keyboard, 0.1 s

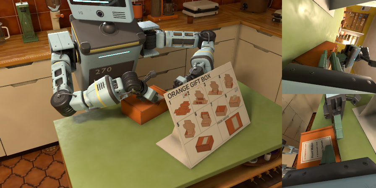R 52 674 1089, 51 69 51, 68 4 -73, 0. L 114 685 1087, -75 33 -57, -27 -94 -20, 14. Base. Camera 762, -1 51 86, 100 2 0

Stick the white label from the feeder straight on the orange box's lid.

-
